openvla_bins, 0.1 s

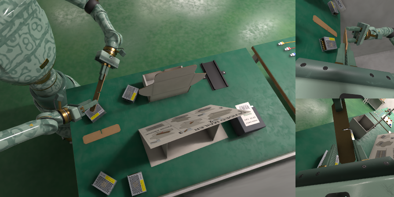R -261 17 868, 65 -40 65, 71 3 -70, 43. L -221 -98 900, -24 95 -19, -66 -30 -69, 3. Base. Camera 1737, 3 -43 -90

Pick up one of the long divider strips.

128 128 128 128 128 128 135 128 128 128 128 128 128 8 128 128 128
